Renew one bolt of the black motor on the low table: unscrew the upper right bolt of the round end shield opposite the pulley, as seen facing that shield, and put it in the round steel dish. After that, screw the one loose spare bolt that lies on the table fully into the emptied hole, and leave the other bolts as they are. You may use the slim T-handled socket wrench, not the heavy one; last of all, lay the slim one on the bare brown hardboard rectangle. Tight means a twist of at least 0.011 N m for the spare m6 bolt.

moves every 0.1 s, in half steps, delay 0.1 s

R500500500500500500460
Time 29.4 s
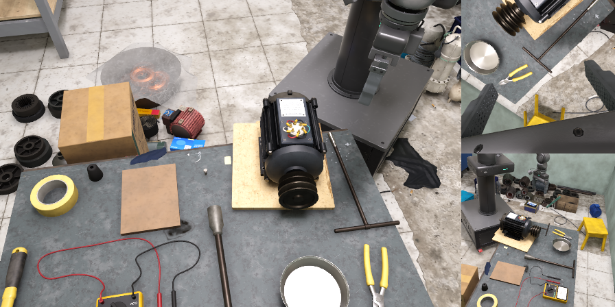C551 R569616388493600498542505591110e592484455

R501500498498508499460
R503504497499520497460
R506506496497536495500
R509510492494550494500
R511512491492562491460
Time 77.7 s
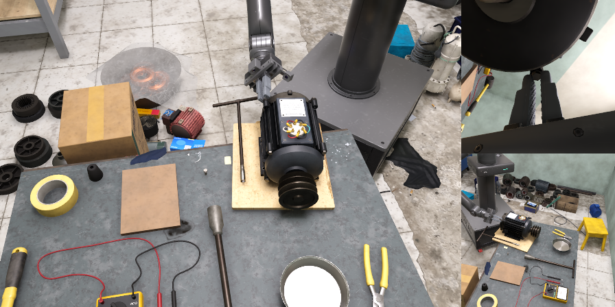C551 R524673439498500400574433498009e528605572

R502498501500500565505
hold
R500500500500500500500
R497500501500500460500
R497502501501500427500
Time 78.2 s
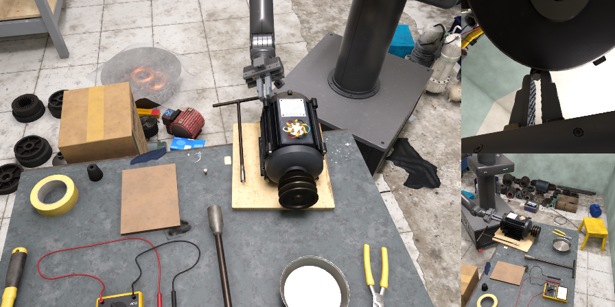C551 R525673439498500400590457499011e530606574

R498502499499500411500
R498502499499500411500
R496502499499500411500
R498504499499500418493
R498502499500500454500
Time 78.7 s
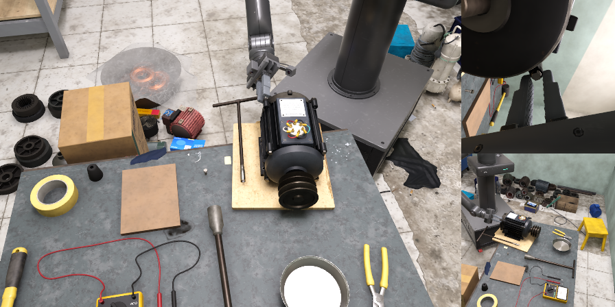C551 R524674439498500400532405500014e522599565

R500500500499500496500
R502498501500500540500
R502496501501500574500e518516523
R502496501501500587500e523520526
R504496501501500589500e526524530
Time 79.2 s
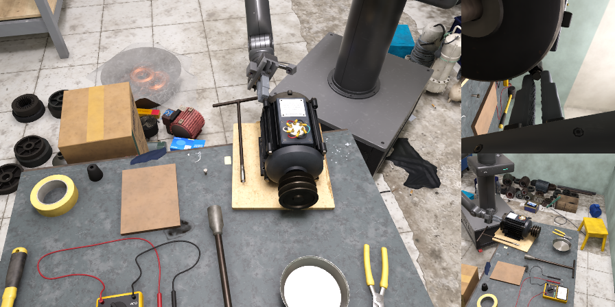C551 R524673439498500400553416499009e525602569

R504496501500500590500
R504498501501500582505
R502498501500500546500
R500500500501500504500
R497500501500500460500
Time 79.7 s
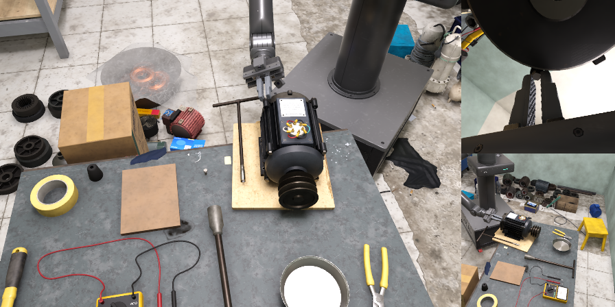C551 R525673439498500400593462499014e530607574

R497500501499500426500
R496502499499500411500
R496502499499500411500
R498504499499500411500
R500504500499500418493
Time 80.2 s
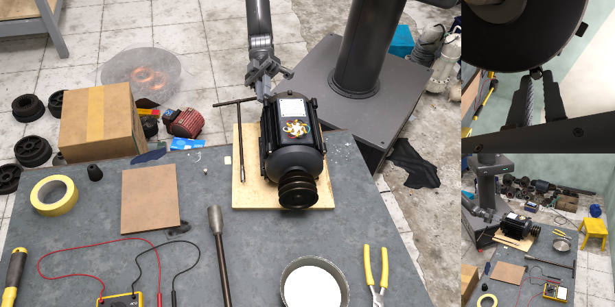C551 R524673439499500400547412500014e522600566

R500502500501500452500
R498500499501500496500
R500498500499500542500
R500494500499500573500
R502494501499502586500
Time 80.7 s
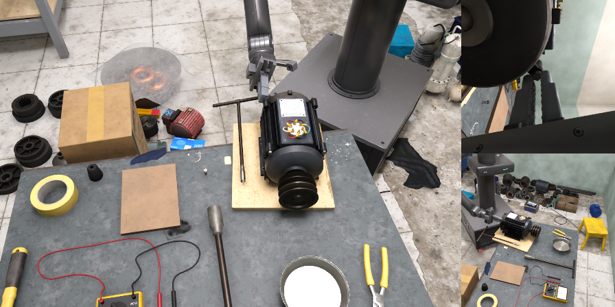C551 R524674439499500400539408500009e523600567

R502496501500502590500
R502496501500500590500
R502496501501500582505e526524523
R502498501499500548500
R500498500501500504500
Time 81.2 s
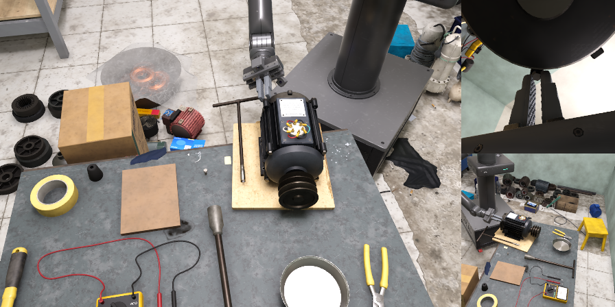C551 R525673439498500400592461498009e530607574

R498500499501500458500
R496500501499502426500
R497502501499502413500
R498502499499500411500
R498504499499500411500
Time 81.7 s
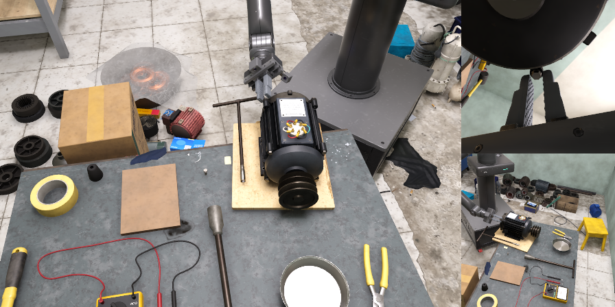C551 R524673439498500400561420499014e524601568

R498504499499500418500
R500502500500500448500
R500500500500500481500
hold
hold
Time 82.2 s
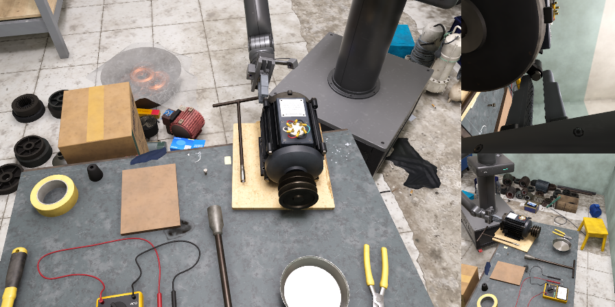C551 R524674439498500400516401500014e521598564

R500500500500500506493
R501500498501500517500
R501498498500500546500
R500496500499500573500
R502496501499500586500
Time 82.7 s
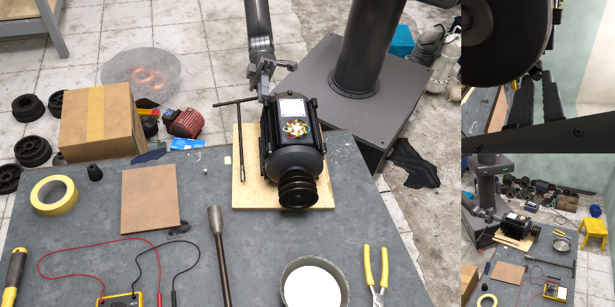C551 R524674439498500400540408499010e523600567

R502496501500500590500
R502496501500500590500
R502498501501500582505
R502498501502502547500
R500500500501502504500e500500500
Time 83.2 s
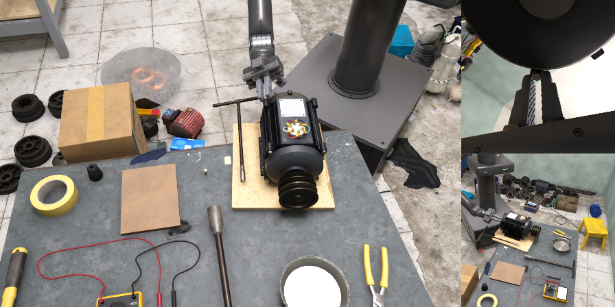C551 R525673439499500400593462499010e530607574

R497500501498500460500e480482483
R497500501499500426500e471472474
R498502499499500411500
R499502497499500411500
R498504499499500411500
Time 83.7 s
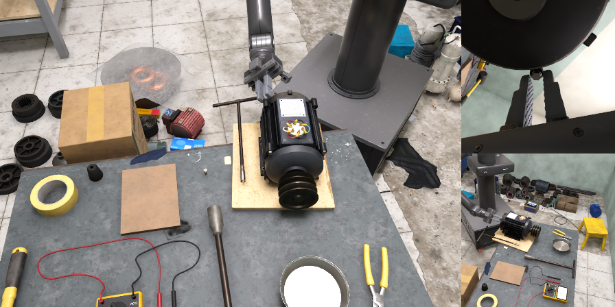C551 R524673439498500400561421499015e523601567

R498504499499500418493
R498502499501500452500
R498500499501500496500
R499498502499500542500
R502496501499500573500
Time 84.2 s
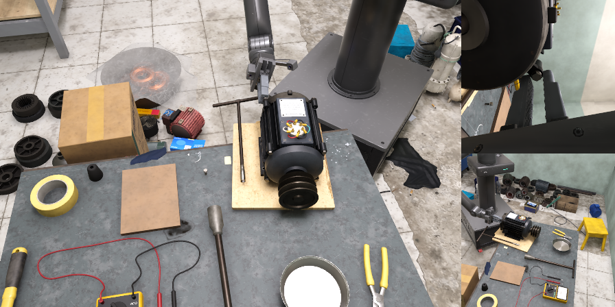C551 R524674439498500400526404499011e521599565

R502496501501500589500
R502496501500500590496
R504498501501500589500
R504498501501500582510
R502500501501500549505
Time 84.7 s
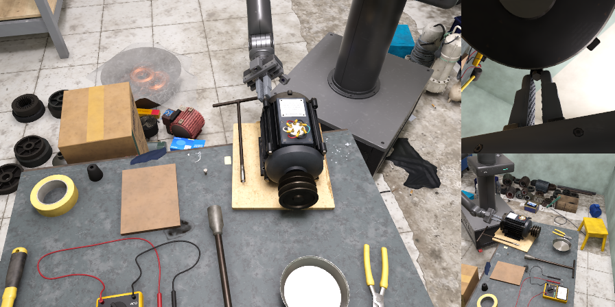C551 R525673439499500400588452499010e529606573

R499500502501502504500
R497502501499502458500
R498500499499500426500
R498502499501500414500
R496502499500500410500
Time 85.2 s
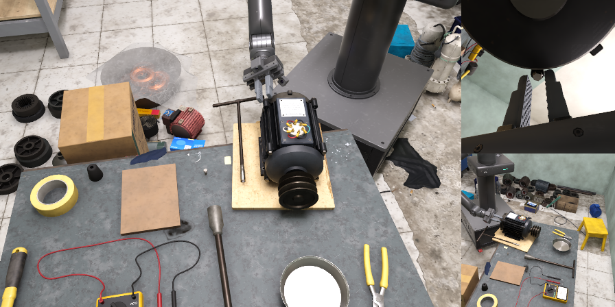C551 R524673439498500400574433499015e525602570

R498502499500500410500
R498502499499500418492
R500502500498500453500
R500500500499500496500
R500498500499500542500
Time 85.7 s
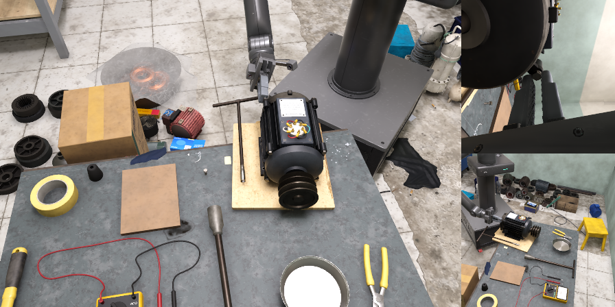C551 R524674439498500400520402500010e521598564

R502496501501500574500e517514520
R502496501501500589500
R502496501500500590500
R504498501501500589500
R504498501501500582510
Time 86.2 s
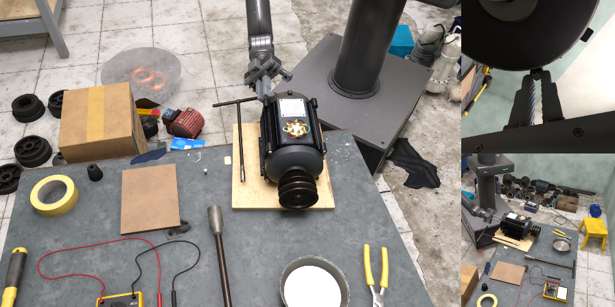C551 R524673439499500400579439499010e527604571

R502500501502500547504
R500500500501502504500
R497502501500502460500
R496502501499500426500
R496502499499500411500
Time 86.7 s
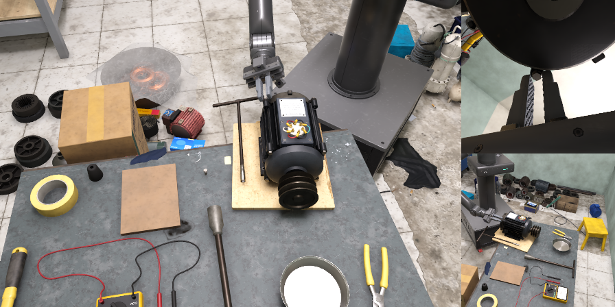C551 R525673439498500400584446498014e526603571

R498502499500500410500
R498502499499500411500
R498502499499500418500
R500502500500500448500
hold
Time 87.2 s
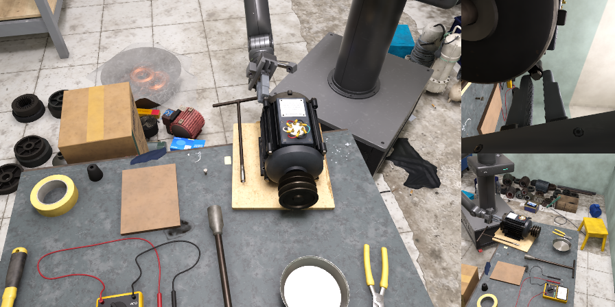C551 R524674439498500400521402500014e520597564

hold
hold
R500500500499500504493
R498498499499500515500
R500498500500500544500
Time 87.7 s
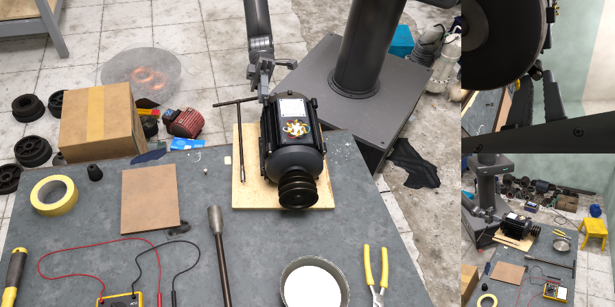C551 R524674439498500400522403500014e520598564

R502496501501500574500
R503496499499500586500
R503496499501500589500e525524527
R504498499501500589500e527526528
R503498499501500582504e529528526
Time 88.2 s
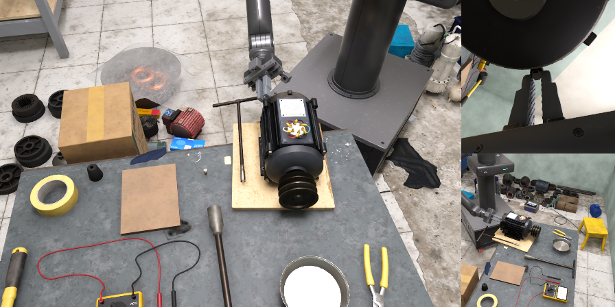C551 R525673439499500400584445499010e527603571

R502500501499502548500e518518516
R500500500501502504500e502502501
R498502499501500458500e485486487
R496502499501500427500e475476475
R496502499499500413500
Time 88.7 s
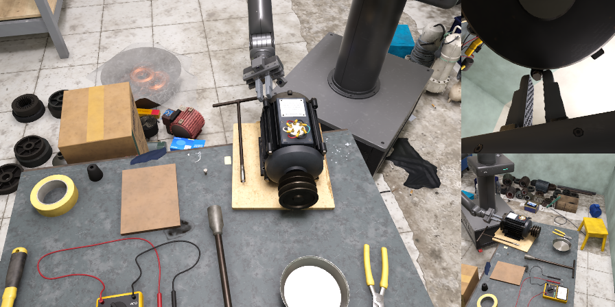C551 R524673439498500400579439498014e526603570

R498502499499500411500
R498502499499500411500
R497502501499500418493
R500502500499500451500
R500500500499500496500
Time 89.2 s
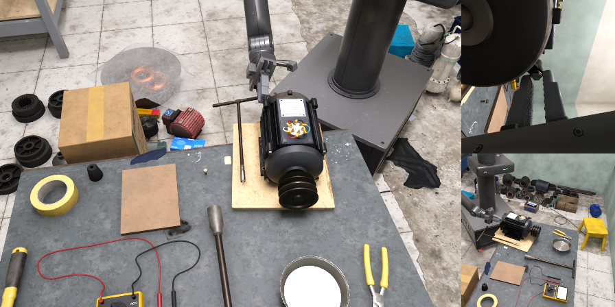C551 R524674439498500400520402500014e520597563

R500498500501500542500
R500496500501500574500
R502496501499500586500
R504496501501500589500
R504498501501500589500
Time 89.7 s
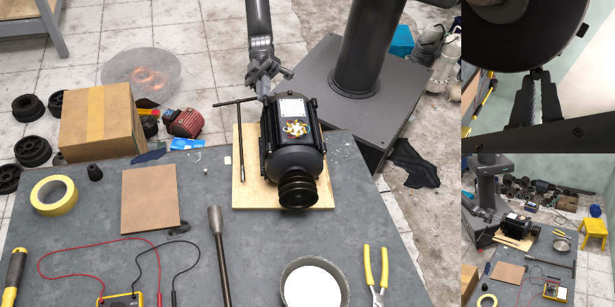C551 R524673439498500400573432499009e525602569

R504498501501500582505
R502500501499500548500
R499500502501502504500
R497502501501502458500
R496502501501500427500e469470471
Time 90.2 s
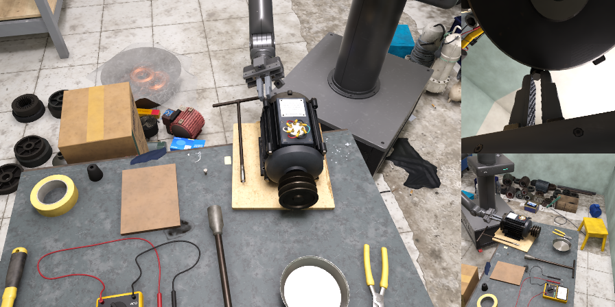C551 R525673439498500400588452498009e528605572

R496502501499500411500e464466463
R497504501500500410500
R497504501500500410500
R498502499500500416493
R499500497499500451500
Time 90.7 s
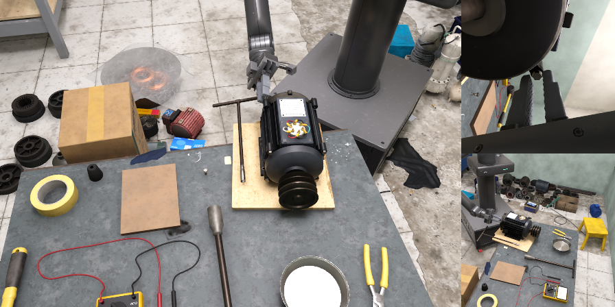C551 R524674439498500400526403499014e520597564

R500500500499500496500
R502498501501500542500
R502496501501500574500
R504496501499500588500
R504496501500500590500
